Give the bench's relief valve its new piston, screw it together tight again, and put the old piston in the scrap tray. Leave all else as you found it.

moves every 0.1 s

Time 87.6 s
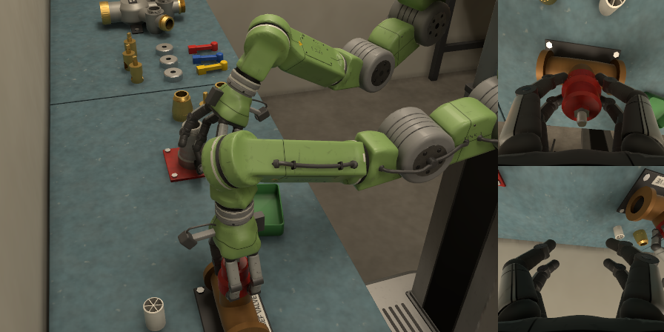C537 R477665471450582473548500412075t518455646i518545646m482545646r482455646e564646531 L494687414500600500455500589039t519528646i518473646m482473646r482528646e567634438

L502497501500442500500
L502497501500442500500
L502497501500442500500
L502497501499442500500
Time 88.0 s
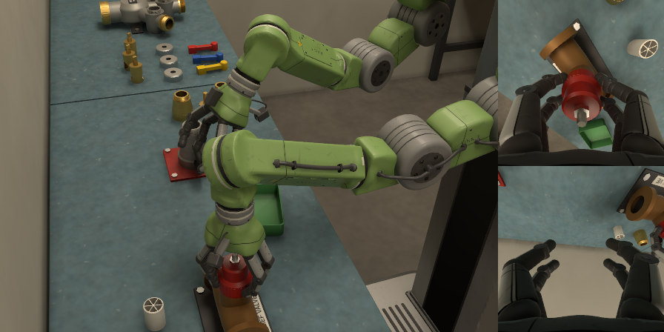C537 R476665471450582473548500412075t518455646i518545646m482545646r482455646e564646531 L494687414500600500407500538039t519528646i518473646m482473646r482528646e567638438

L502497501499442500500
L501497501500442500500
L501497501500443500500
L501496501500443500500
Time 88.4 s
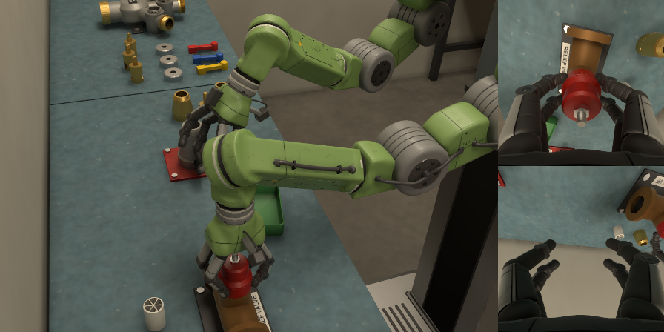C537 R477665471450582473548500412075t518455646i518545646m482545646r482455646e564646531 L495687414500600500414500449038t519527646i518473646m482473646r482528646e566640438

L501496502500443500500
L501496501500442500500
L501496502500442500500
L501496501500443500500
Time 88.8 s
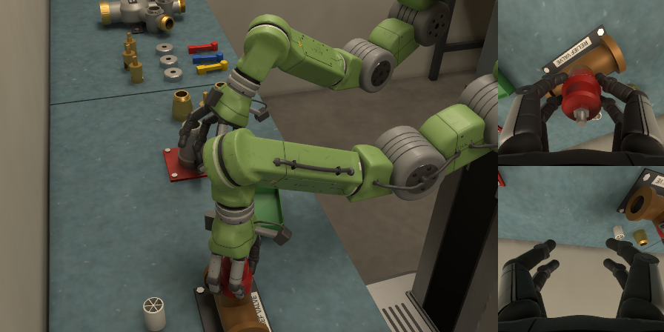C537 R477665471450582473548500412075t518455646i518545646m482545646r482455646e564646531 L494687414500600500477500403038t519527646i518473646m482473646r482528646e566643438

L501496501500443500500
L501496501500443499500
L500496501500442499500
L500496501500442500500t499474490i501537483m501538483r501462484
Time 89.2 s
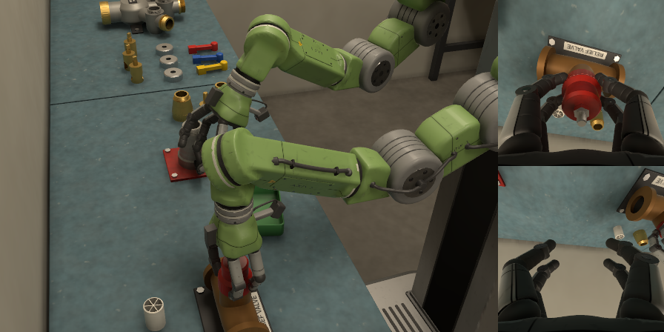C537 R477665471450582473548500412075t518455646i518545646m482545646r482455646e564646531 L494687414501600500555500417038t519527646i518473646m482473646r482528646e565644438

L501496501500443500500
L501495501500443500500
L501495501500443500500
L501495501500442500500
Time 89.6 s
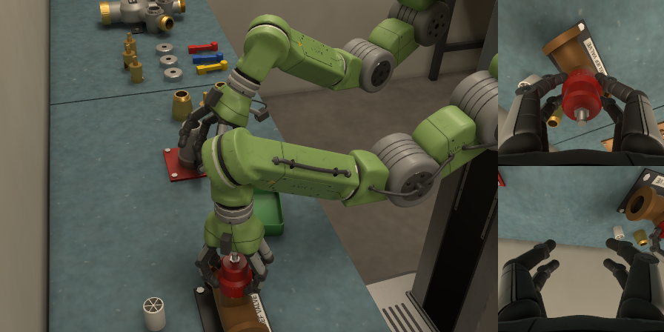C537 R476665471450582473548500412075t518455646i518545646m482545646r482455646e564646531 L494687414500600500598500482038t520527646i518473646m482473646r482528646e565646438

L501495501500442500500
L501495501500442500500
L501495501500443500500
L501495501500443500500
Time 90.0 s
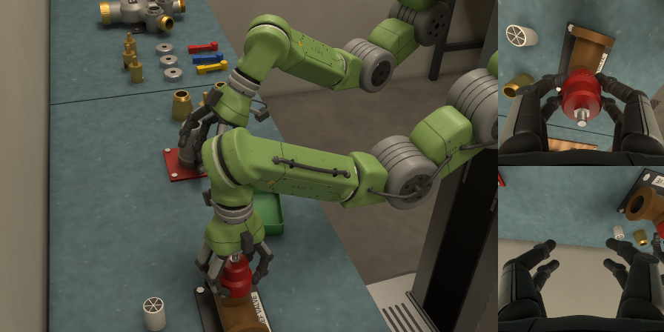C537 R477665471450582473548500412075t518455646i518545646m482545646r482455646e564646531 L494687414500600500581500559038t520527646i518473646m482473646r482528646e564647438

L501495501500446500500
L501495501500465500500i501537484m501538483r501462484
Li501537484m501538483r501462484
L501495501500498501500i501537484m501538483r501462484
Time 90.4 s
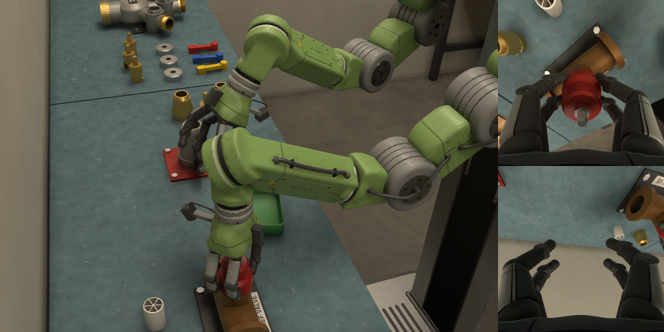C537 R477665471450582473548500412075t518455646i518545646m482545646r482455646e564646531 L494687414500600500541500591038t520527646i518473646m482473646r482528646e564647437

Li501537484m501538483r501462484
Li501537484m501538483r501462484
L501495501500500500500t499480493i501529489m501530488r501470489
L501496501500501500500t500493499i500510498m500511498r500489498
L502498502500502500500t500501500i500499500m500499500r500500501
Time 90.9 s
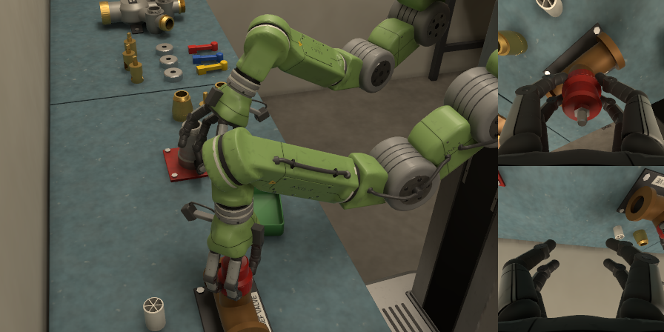C537 R477665471450582473548500412075t518455646i518545646m482545646r482455646e564646531 L494686413500600500541500591039t520528646i518473646m482472646r482529646e564647437

L502498502500502500500t500501500i500499500m500499500r500501500
L502499502500503500500t499502500i500499500m500499500
L502499501500512500500t499502500i500499500m500499500r500502500
L502500501500523500500t499505500i500495500m500495500r500505500
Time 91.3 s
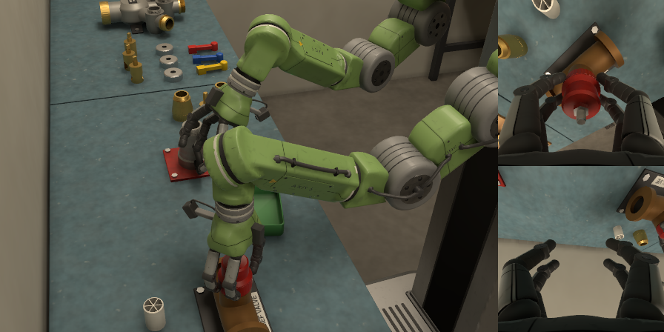C537 R477665471450582473548500412075t518455646i518545646m482545646r482455646e564646531 L494686414500600500548500587045t520531646i518470647m482469647r482531647e564647437

L501500501500538500500t499507500i500493500m500493500r500506500
L502500501500550500500t499505500r500504500
L502499501500556500500i500497500m500497500
L502499501500557500500
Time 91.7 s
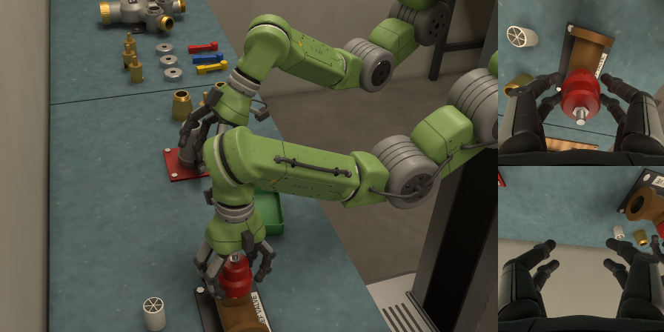C537 R477665471450582473548500412075t518455646i518545646m482545646r482455646e564646531 L494686414500600500591500541057t518537646i518463647m482463647r482536647e564647437

L501500501500557500500
L501499501500558500500
L501499500500558500500
L501499501500557500500
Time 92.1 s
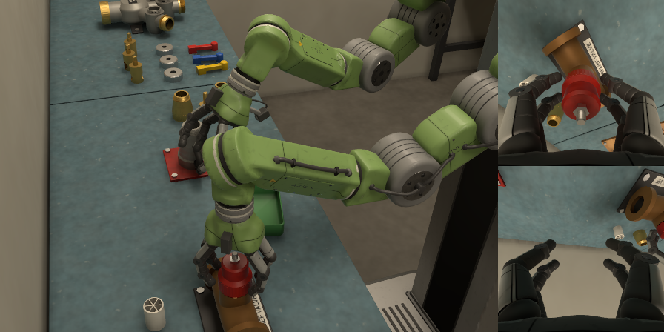C537 R477665471450582473548500412075t518455646i518545646m482545646r482455646e564646531 L494686414500600500593500462058t518537646i518463647m482463647r482536647e565646438

L501499500500557500500
L501499501500557500500
L502499501500558500500
L501498501500558501500
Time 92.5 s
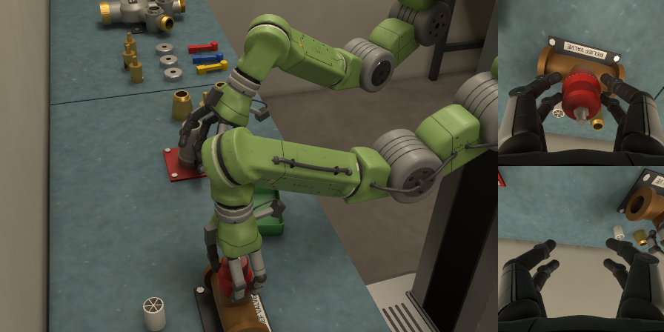C537 R477665471450582473548500412075t518455646i518545646m482545646r482455646e564646531 L494686414500600500537500407058t518537646i518463647m482463647r482536647e565644438

L501499501500558500500
L501499500500557500500
L501499501500557500500
L501499500500557501500
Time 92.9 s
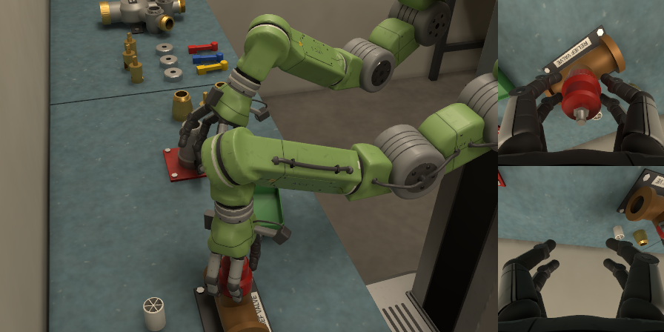C537 R477665471450582473548500412075t518455646i518545646m482545646r482455646e564646531 L494686414501600500457501410058t518537646i518463647m482463647r482536647e565642438

L501498501500557501500
L502499500500557501500
L501499501500557500500
L501500500499557500500
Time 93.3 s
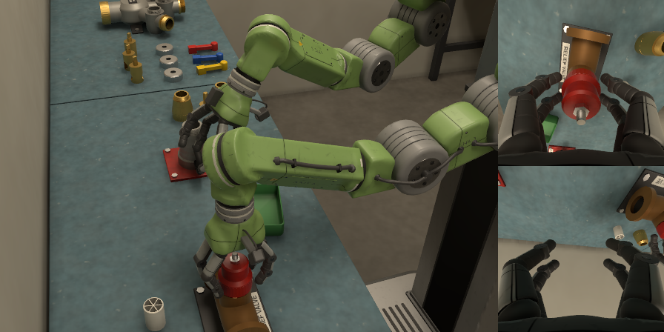C537 R477665471450582473548500412075t518455646i518545646m482545646r482455646e564646531 L495686414500600500405500468058t518537646i518463647m482463647r482536647e566639438

L501499501500557501500
L501498501500558501500
L501499501500558500500
L501499501500557500500
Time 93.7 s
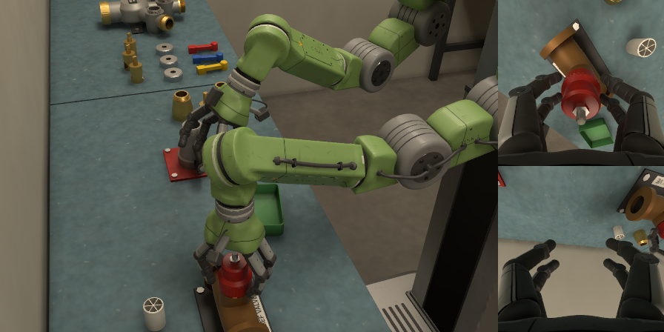C537 R477665471450582473548500412075t518455646i518545646m482545646r482455646e564646531 L494686414500600500412500548058t518537646i518463647m482463647r482536647e567637438

L501499500500557500500
L501499500500556501500t500497500i500503500m500503500r500497500
L501499500500549501500t500495500i500505500m500505500r500495500
L501499501500538500500t500495500i500505500m500505500r500495500
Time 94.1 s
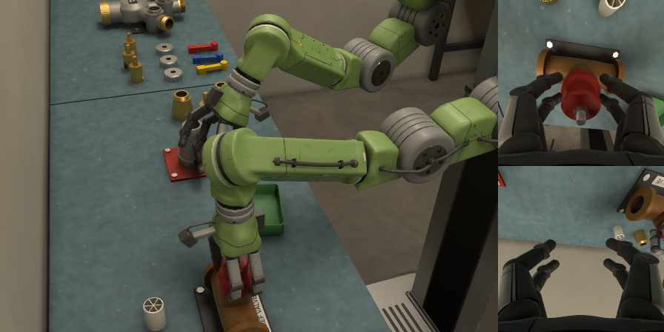C537 R477665471450582473548500412075t518455646i518545646m482545646r482455646e564646531 L494686414500600500469500595053t518534646i518466647m482465647r482534647e567634438

L501498501500522500500t500495500i500505500m500505500r500495500
L501499501500508500500t500495500i500505500m500505500r500495500
Lt500495500i500501500m500505500r500495500
Lt500499500i500502500m500502500r500498500
Lt500489497i500517496m500516496r500484496
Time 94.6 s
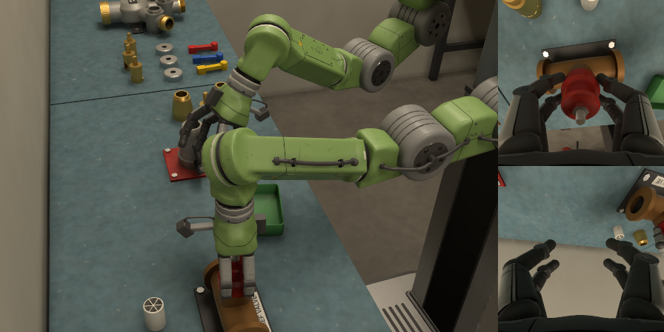C537 R477665471450582473548500412075t518455646i518545646m482545646r482455646e564646531 L494686414500600500489500599045t518530647i518469647m482469647r482529647e567633438

Lt500479493i500532489m500531489r500470489
Lt500472489i500540482m500540482r500461482
Li500538483m500538483r500463483
hold
Li500537484
L501497501
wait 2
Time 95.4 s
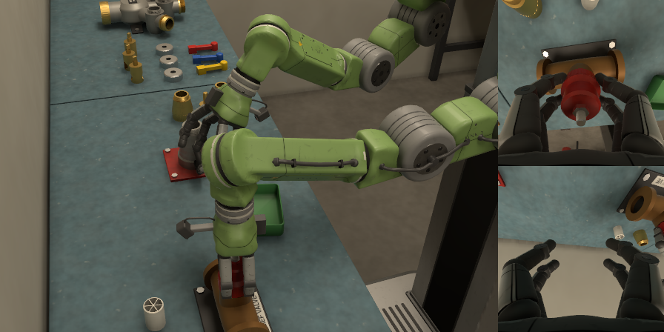C537 R477665471450582473548500412075t518455646i518545646m482545646r482455646e564646531 L494687414500600500489500599040t519527646i518472646m482472646r482527646e567633438

L501496501500478500500
L501496501500455500500
L501496501500442500500
L501496501499442500500
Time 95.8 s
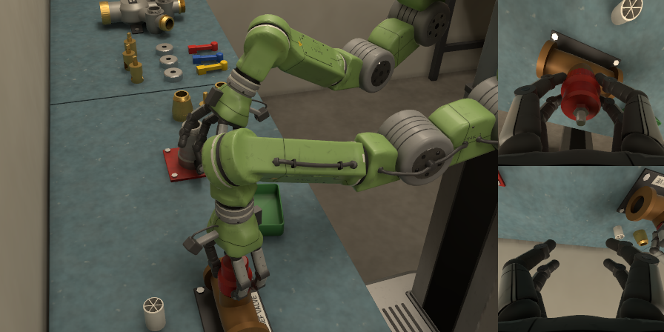C537 R477665471450582473548500412075t518455646i518545646m482545646r482455646e564646531 L494687414500600500434500575040t519527646i518472646m482472646r482527646e567635438

L501496501499442500500
L501496501500441500500
L501496501500441500500
L501496501500442500500
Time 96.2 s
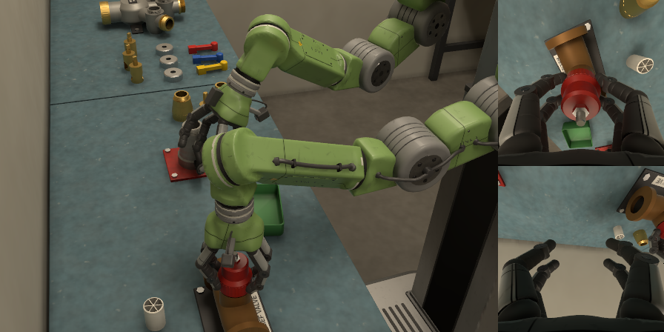C537 R477665471450582473548500412075t518455646i518545646m482545646r482455646e564646531 L494686414500600500400500503040t519527646i518472646m482472646r482527646e567638438

L501495501500442500500
L501495501500442500500
L501495501500442499500
L501495501500442499500
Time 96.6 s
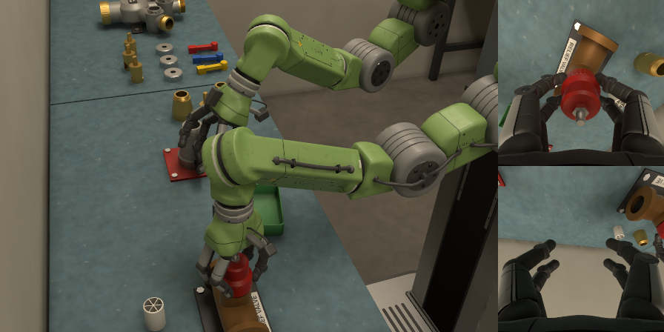C537 R477665471450582473548500412075t518455646i518545646m482545646r482455646e564646531 L494686414500600500430500429040t519527646i518472646m482472646r482527646e566641438

L501495501500442500500
L501495501500442500500
L501495501500442500500
L501495501500442500500
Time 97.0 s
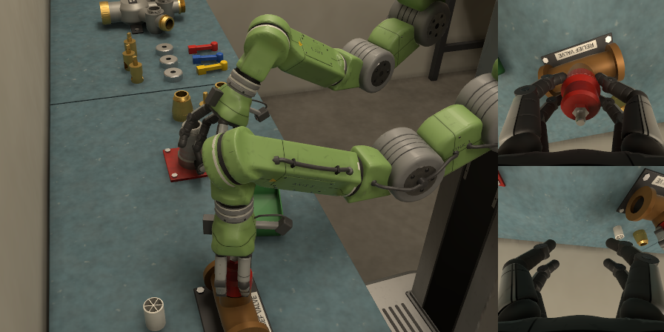C537 R477665471450582473548500412075t518455646i518545646m482545646r482455646e564646531 L494686414500600500504500400040t519527646i518472646m482472646r482527646e565643438

L501495501500442500500
L501495501500442500500
L501495500500442500500
L501494500500442500500
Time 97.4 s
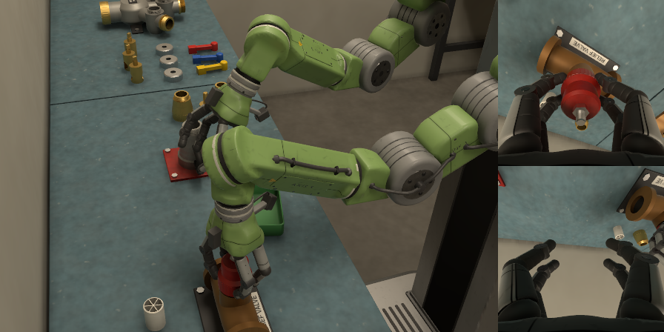C537 R477665471450582473548500412075t518455646i518545646m482545646r482455646e564646531 L494686414500600500576500435040t519527646i518472646m482472646r482527646e565645438

L501494500500442500500
L501494501500441500500
L501494501500441500500i501537484m501537484r501463484
L501494501500442500500i501537484m501537484r501463484
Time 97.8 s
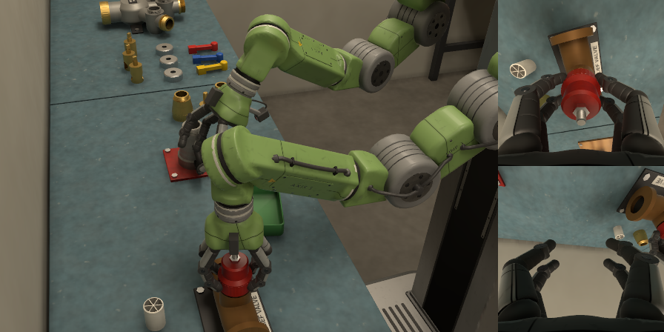C537 R476665471450582473548500412075t518455646i518545646m482545646r482455646e564646531 L494686414501600500600499501040t519527646i518472646m482472646r482527646e564646437

L501494501500442501500i501537484m501537484r501463484
L502494501500442501500i501537484m501537483r501463483
L501494501500442500500i501537484m501537483r501463483
L501494501500446500500i502537484m502537484r502463484
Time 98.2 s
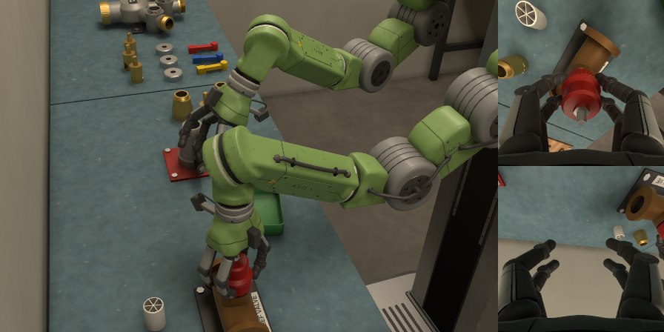C537 R476665471450582473548500412075t518455646i518545646m482545646r482455646e564646531 L494686414500600501559499581040t519527646i518472646m482472646r482527646e564647437

L501494501499465500500i502537484m502537484r502463484
L501494501500486500500i502537484m502537483r502463483
L501494501500497500500i502537484m502537483r502463483
Li502537484m502537483r502463483
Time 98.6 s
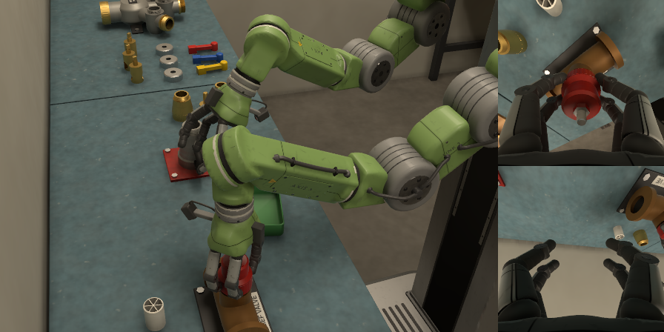C537 R476665471450582473548500412075t518455646i518545646m482545646r482455646e564646531 L494686414500600501541499591040t519527646i518472646m482472646r482527646e564648437

Li502537484m502537483r502463483
Lt499480493i501529489m501529489r501471489
L501496501500502501500t500493499i501510498m501510498r501490498
L501497501500503501500t500501500i500499500m500499500r500501500
L501498501t500501500i500499500m500499500
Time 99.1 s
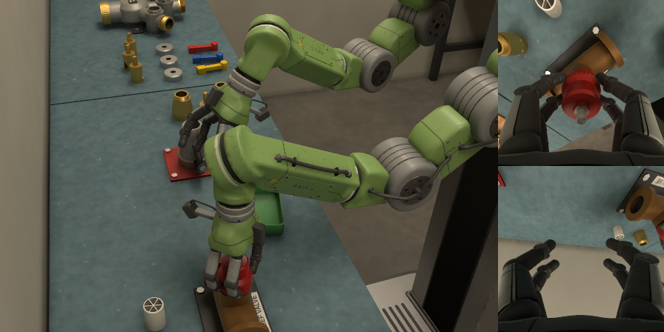C537 R477665471450582473548500412075t518455646i518545646m482545646r482455646e564646531 L494686414499600500543500590044t520530647i518470646m482471647r482530647e564648437

L501498501500503500500t500501500i500499500m500498500r500501500
L501499501500511499500t500501500i500498500m500499500r500501500
L501500501500523499500t499505500i500495500m500495500r500505500
L502501501500539500500t499507500i500494500m500494500r500506500
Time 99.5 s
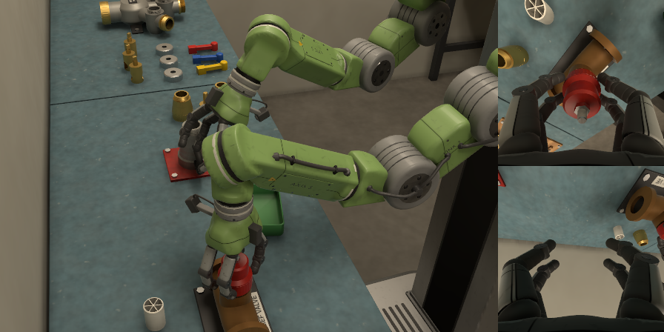C537 R477665471450582473548500412075t518455646i518545646m482545646r482455646e564646531 L494685414500600500562500579050t519533647i518467646m482467647r482533647e564647437

L502501501500550500500t499505500
L502499501500556500500r500502500
L502499501500557500500
L502499501500557500500
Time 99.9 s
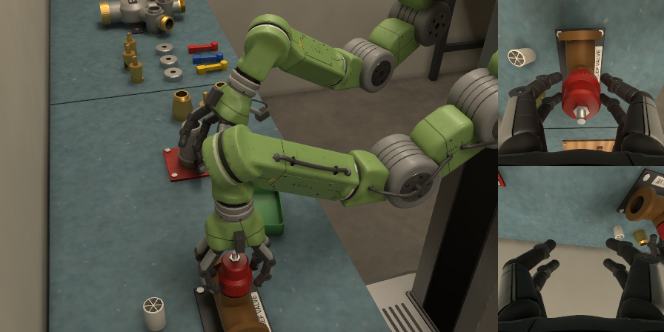C537 R477665471450582473548500412075t518455646i518545646m482545646r482455646e564646531 L494685414500600500599500512057t519537647i518464646m482464647r482537647e564646437

L501499501500557500500
L501499501500558500500
L501499500500558500500
L502499500500557500500
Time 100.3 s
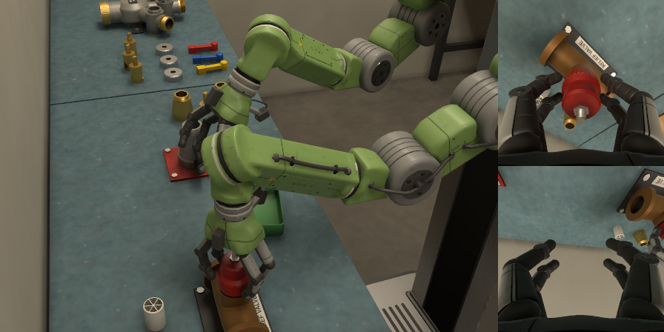C537 R477665471450582473548500412075t518455646i518545646m482545646r482455646e564646531 L494686414501600500577500436057t519537647i518464646m482464647r482537647e564645437

L501499501500557500500
L501499501500558501500
L501499501500558501500
L501499501500557500500
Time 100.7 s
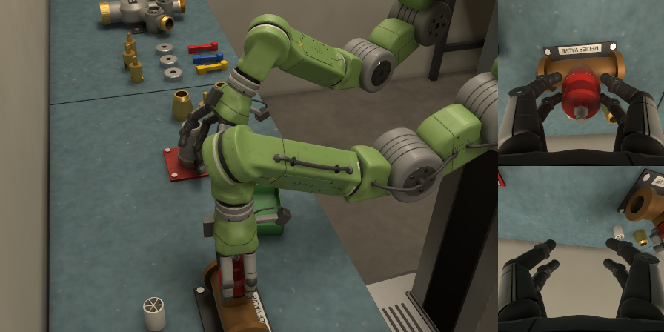C537 R477665471450582473548500412075t518455646i518545646m482545646r482455646e564646531 L494686414500600500506500400057t519537647i518464646m482464647r482537647e565644438

L501499501500557500500
L501499501500557500500
L502499500500557500500
L501499500500557500500
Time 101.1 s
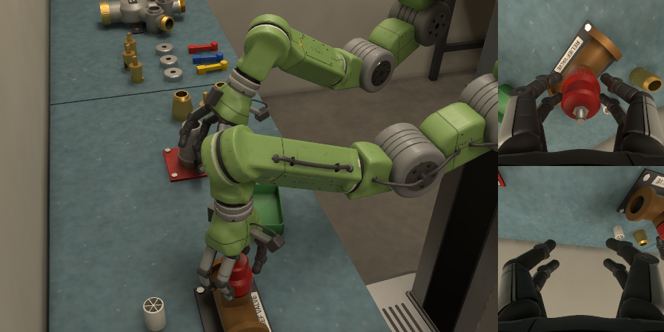C537 R477665471450582473548500412075t518455646i518545646m482545646r482455646e564646531 L494685414501600500432500426057t519537647i518464646m482464647r482537647e565641438

L501499501500557501500
L501499501500558501500
L501498501500557501500
L502499500500557500500
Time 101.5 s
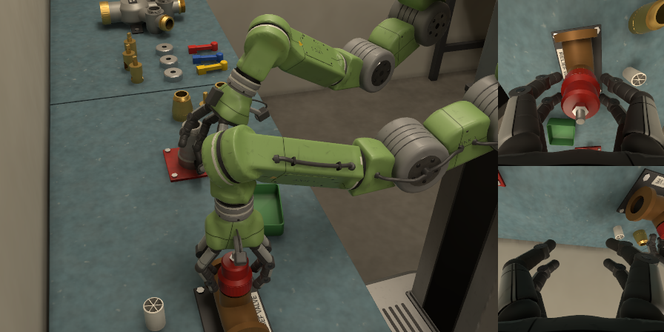C537 R477665471450582473548500412075t518455646i518545646m482545646r482455646e564646531 L494685414500600500400500498057t519537647i518464646m482464647r482537647e566639438

L502499501500557500500
L501499500500558501500
L501499501500557501500
L501499501500557500500
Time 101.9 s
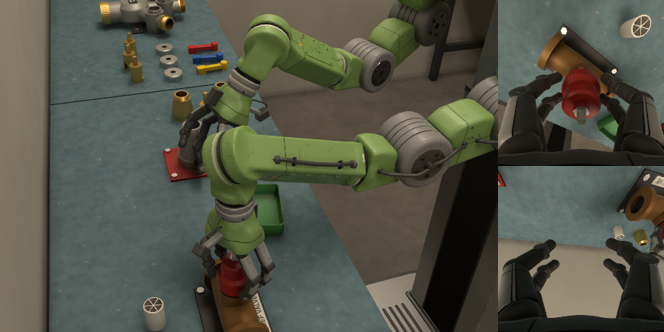C537 R477665471450582473548500412075t518455646i518545646m482545646r482455646e564646531 L494685414500600500430500571057t519537647i518464646m482464647r482537647e567636438

L501499501500556500500t500497500i500503500m500503500r500497500
L501499501500549500500t500495500i500505500m500505500r500495500
L501499500500538501500t500495500m500505500r500495500
L501499501500522501500t500495500i500505500m500505500r500495500
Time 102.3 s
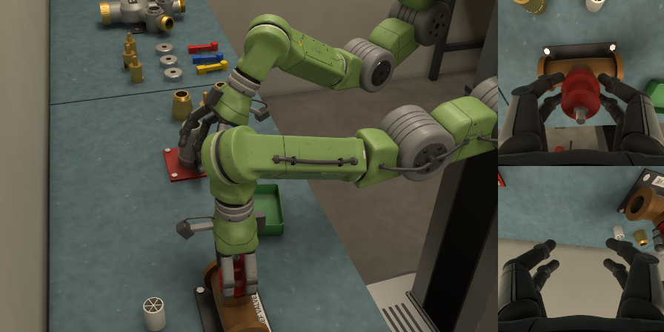C537 R477665471450582473548500412075t518455646i518545646m482545646r482455646e564646531 L494685414500600500486500599048t519532647i518468646m482468647r482532647e567633438

Lt500495500i500505500m500505500r500495500
L501499501500501500500t500495500i500505500m500501500r500495500
Lt500496499i500506499m500507499r500493499
Lt500485495i500522493m500523493r500479493
L501499500t500476491i500536486m500537485r500466486
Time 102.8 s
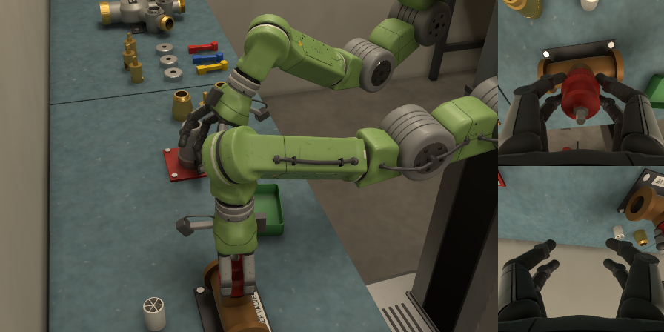C537 R477665471450582473548500412075t518455646i518545646m482545646r482455646e564646531 L494686414500600500489500599041t519528646i518471646m482471646r482528646e567633438

Lt500473489i500539483m500540482r500462483
Lt499474490
L501498501500496500500i500537484m500537483
L501498501500477500500
L501498501500457500500
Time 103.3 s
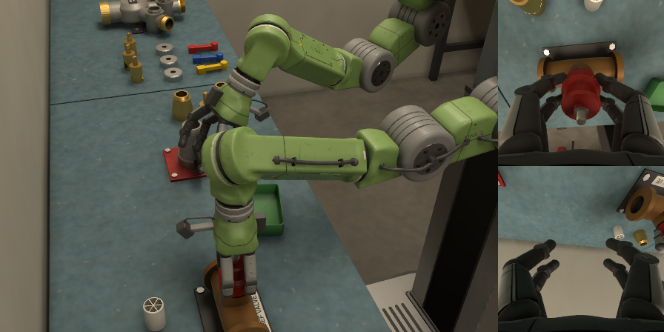C537 R477665471450582473548500412075t518455646i518545646m482545646r482455646e564646531 L494686414500600501477499597039t519527646i518472646m482472646r482528646e567633438

L501497501499445500500
L501497501499442500500
L501497501500442500500
L501497501500442500500
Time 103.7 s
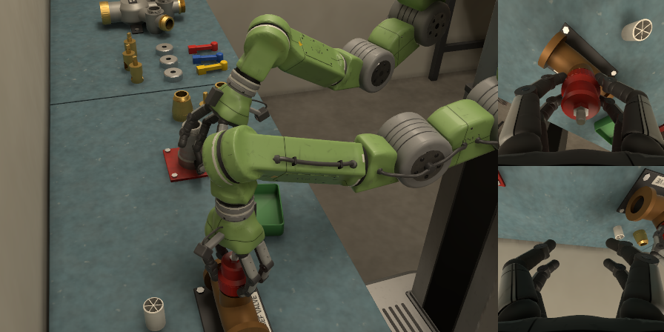C537 R477665471450582473548500412075t518455646i518545646m482545646r482455646e564646531 L494686414500600500420500560039t519527646i518472646m482472646r482528646e567637438

L501497501500442500500
L501497501500441500500
L501497501500442500500
L501497501500442499500
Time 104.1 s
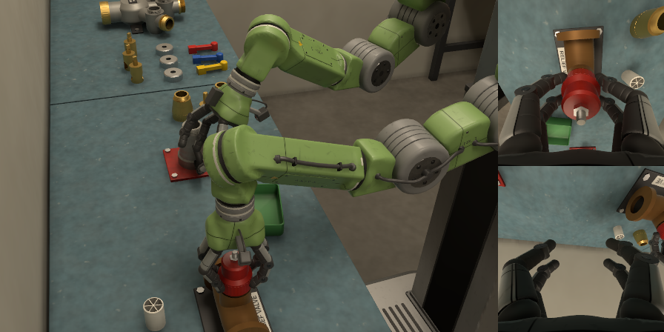C537 R477665471450582473548500412075t518455646i518545646m482545646r482455646e564646531 L494685414499600500402499482039t519527646i518472646m482472646r482528646e566640438

L501497501500442499500
L501497501500442500500
L501497501500442500500
L501496501500442500500
